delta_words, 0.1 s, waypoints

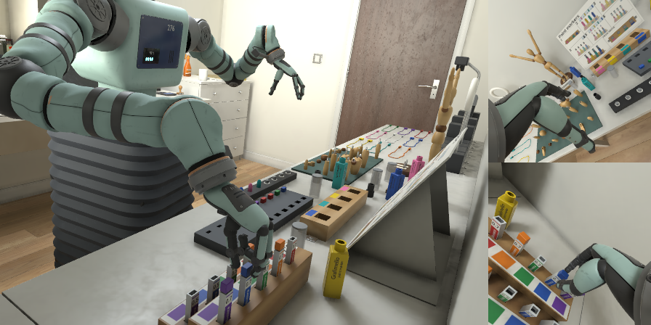R 29 277 431, 3 100 -1, 81 -3 -58, 10, tips 13 24 105, 13 54 105, 5 38 58. L 151 129 1238, 0 100 0, -91 0 40, 81, tips 13 10 103, 18 -89 104, 3 -90 105. Base. Camera 396, 3 29 96, 100 -10 0

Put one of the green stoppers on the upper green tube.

R up 8 tipaway 0 open 1t500500500i501500500m500500502 L right 0t500500500m500500500 B501500500
